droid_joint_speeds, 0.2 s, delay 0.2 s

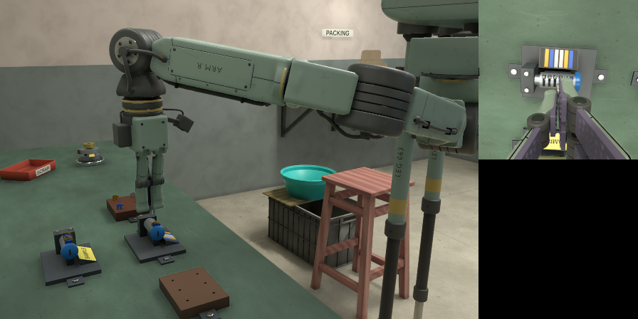R joints -6 103 84 69 80 100 130, 757 -308 907, 0 0 -100, 26 96 0, 0. Torso joints 583. Camera 1151 274 1158, -71 -66 -25, -68 73 0

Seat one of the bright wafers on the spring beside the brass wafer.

[-0.01, -0.01, 0.00, 0.01, 0.00, -0.01, 0.00, 1.00, 0.000]
